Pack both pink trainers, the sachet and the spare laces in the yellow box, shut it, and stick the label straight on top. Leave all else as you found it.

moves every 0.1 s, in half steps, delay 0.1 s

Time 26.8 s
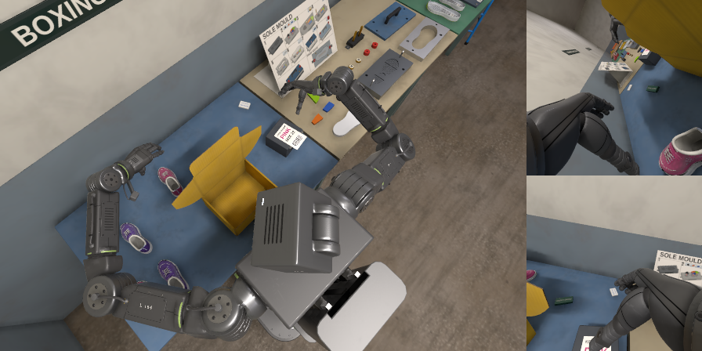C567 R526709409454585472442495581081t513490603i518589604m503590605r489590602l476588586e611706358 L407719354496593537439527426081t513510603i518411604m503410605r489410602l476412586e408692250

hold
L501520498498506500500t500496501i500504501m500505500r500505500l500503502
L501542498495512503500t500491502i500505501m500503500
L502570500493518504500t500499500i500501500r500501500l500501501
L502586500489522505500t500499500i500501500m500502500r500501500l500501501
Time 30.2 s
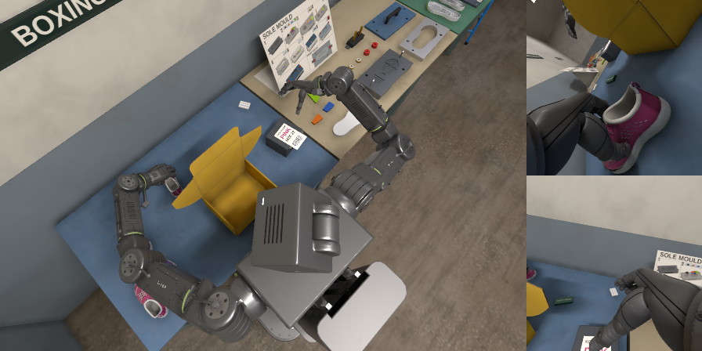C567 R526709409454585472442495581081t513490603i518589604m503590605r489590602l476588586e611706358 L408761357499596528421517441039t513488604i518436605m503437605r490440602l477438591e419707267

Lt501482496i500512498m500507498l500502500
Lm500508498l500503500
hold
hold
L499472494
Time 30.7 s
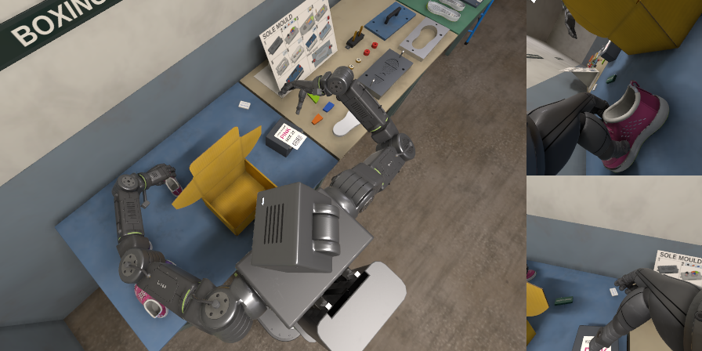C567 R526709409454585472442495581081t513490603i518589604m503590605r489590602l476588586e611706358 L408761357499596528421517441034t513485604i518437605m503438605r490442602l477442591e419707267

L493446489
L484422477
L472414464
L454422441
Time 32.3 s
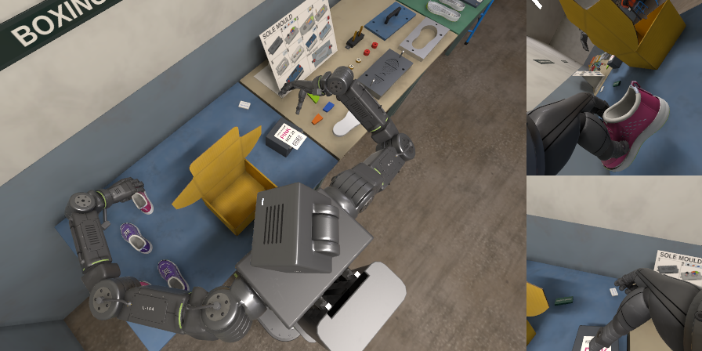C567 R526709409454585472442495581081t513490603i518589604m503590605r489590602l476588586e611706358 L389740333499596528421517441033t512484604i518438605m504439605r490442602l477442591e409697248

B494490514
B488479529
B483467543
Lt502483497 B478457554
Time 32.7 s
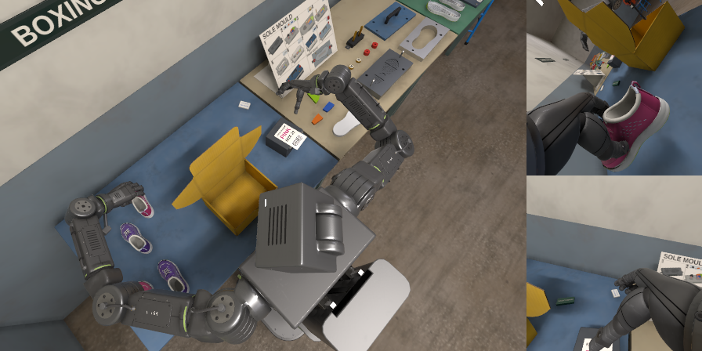C567 R524708409455585471440495579081t513490603i518589604m503590605r489590602l476588586e612706362 L389741330499596528423517439033t512484604i518438605m504439605r490442602l477442591e415697244

B475451563
B473446570
B472444573
B472444572
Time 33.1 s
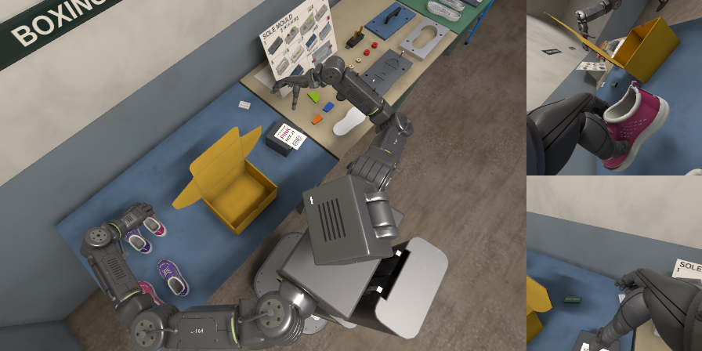C567 R520708413461585463425495566081t513490603i518589604m503590605r489590602l476588586e614706382 L403740308493596528436517425033t513484605i518438605m504439605r490442602l477442591e442697230

B474448568
B477453561
B480461550
B484471538
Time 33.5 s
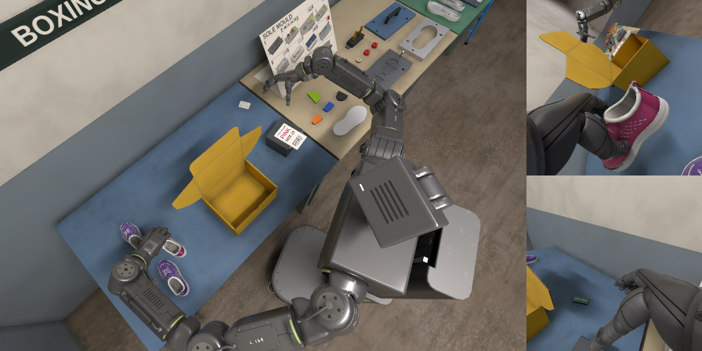C567 R514709415470584456413495549081t513490603i518589604m503590605r489590602l476588586e612706404 L421740289487596525452517414033t513484605i518438605m504439605r490442602l477442591e474697220

B490483524
hold
hold
hold
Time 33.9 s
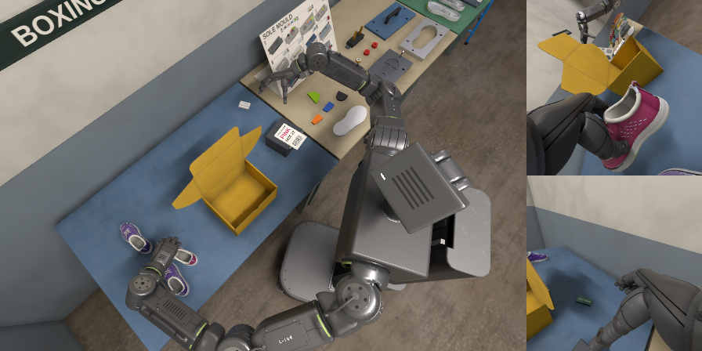C567 R511709416473584454410495542081t513490603i518589604m503590605r489590602l476588586e610705413 L428740282485596524459517410033t513484605i518438605m504439605r490442602l477442591e487697218

hold
hold
hold
hold
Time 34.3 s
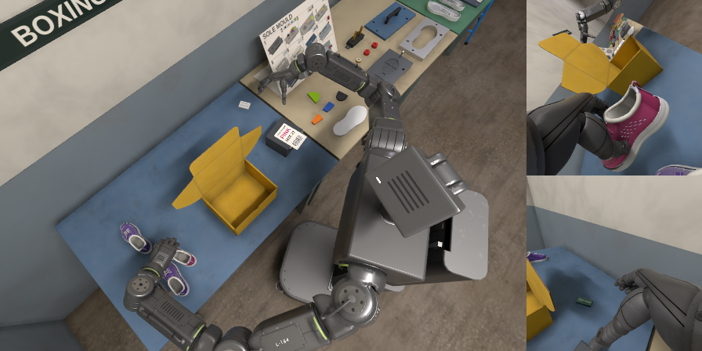C567 R510708415473585454410495543081t513490603i518589604m503590605r489590602l476588586e610706412 L427740282486596524459517410033t513484605i518438605m504439605r490442602l477442591e487697217

hold
hold
hold
hold
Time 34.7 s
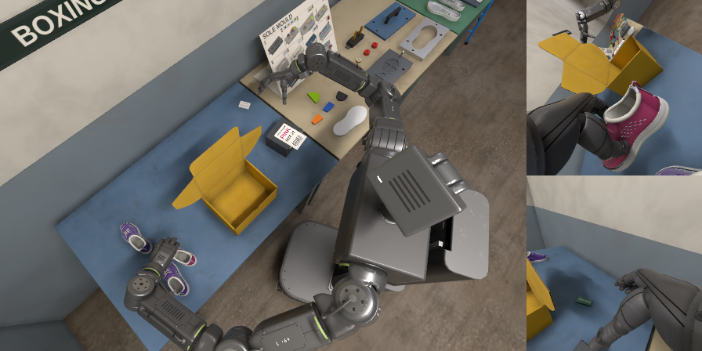C567 R511709415473585454410495543081t513490603i518589604m503590605r489590602l476588586e610706412 L427740282486596524459517410033t513484605i518438605m504439605r490442602l477442591e487697218

L509482504501492498500
L517466508501482498500
L529446515503470495500
L539434523502460493500
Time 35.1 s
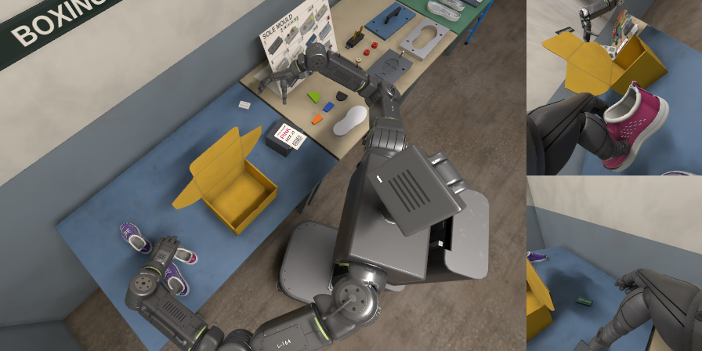C567 R511709415473585454410495543081t513490603i518589604m503590605r489590602l476588586e610706412 L429737283485596524465517408033t513484605i518438605m504439605r490442602l477442591e488697216

L550436535504456493500
L559444547506454492500
L569456559506452492500
L577466569506452490500
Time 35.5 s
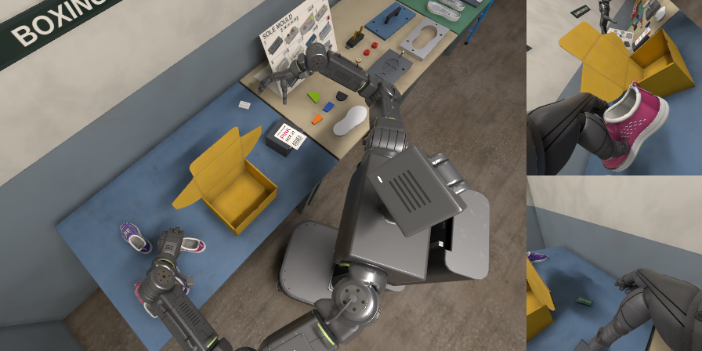C567 R511708415473585454410495543081t513490603i518589604m503590605r489590602l476588586e610706412 L436728289483596521489519403033t513484605i518438605m504439605r490442602l477442591e491694207

L583474576508452490500e501478489
L587478581508454490500
L588482585508454490500
L589486589506452490500
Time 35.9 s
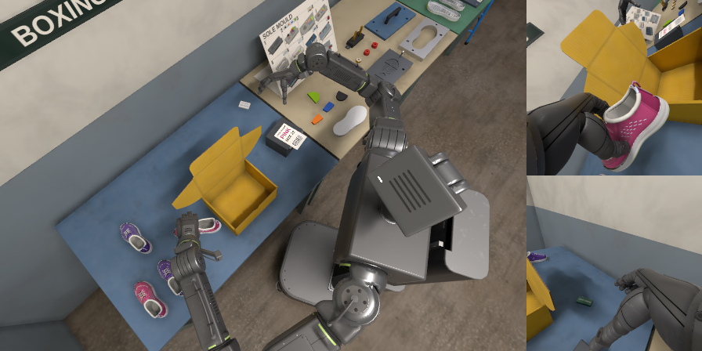C567 R511708415473585454410495543081t513490603i518589604m503590605r489590602l476588586e610706412 L449724301482597519516522404033t513484605i518438605m504439605r490442602l477442591e492690204

L587492591506452492500
L586494594508452492500
L582498595508450492500
L579502598508450492500
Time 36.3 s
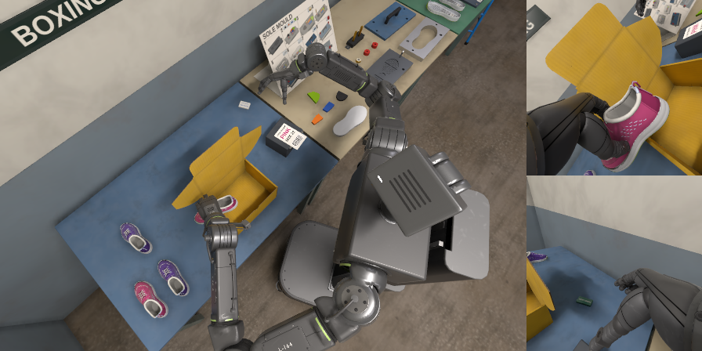C567 R511709415473585454410495543081t513490603i518589604m503590605r489590602l476588586e610706412 L463723316483597516541522412033t513484605i518438605m504439605r490442602l477442591e488693212

L570514598507454494500e475544628
L559524594507460494500e479524627
L545528581505468495500e483504610
L533526564503474497500e485490588
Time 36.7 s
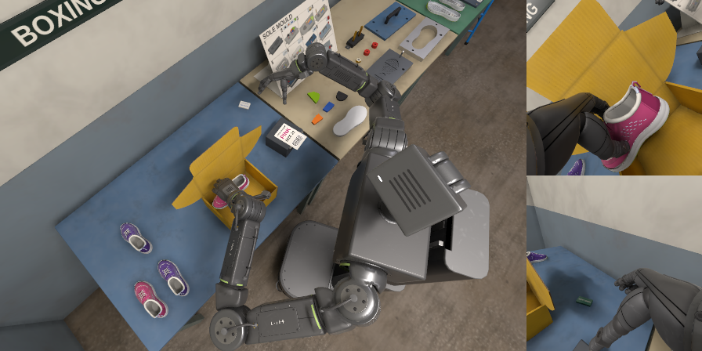C567 R511709415473585454410495543081t513490603i518589604m503590605r489590602l476588586e610706412 L474726332483597515563523426033t513484605i518438605m504439605r490442602l477442591e484700231

L520518538e492490558
hold
hold
hold
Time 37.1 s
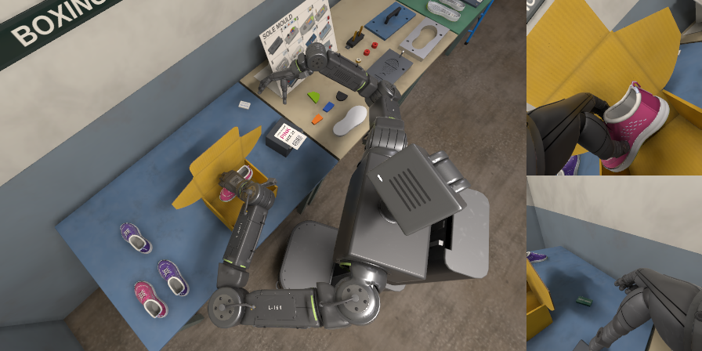C567 R511709415473585454410495543081t513490603i518589604m503590605r489590602l476588586e610706412 L477729339482597515569523432033t513484605i518438605m504439605r490442602l477442591e482699242

hold
hold
L499522502495500503500t502482496m499505499r500500501e497492511
L497548505487498507500e494484524
L494576508481498513500e494480541
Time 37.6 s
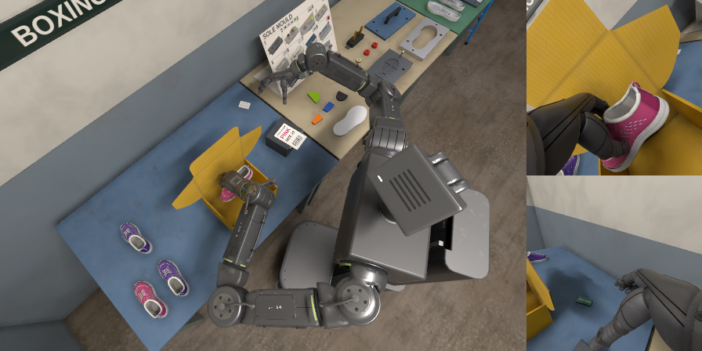C567 R511709415473585454410495543081t513490603i518589604m503590605r489590602l476588586e610706412 L477731339482597513569522431033t513484605i517438605m503439605r490442602l477442591e482699243

L494592508475498517500t501482496r501503500e498490550
L492598510473500517500e506508554
L494598510473500517500r500503499e512522555
L496588507479500514500e514528548
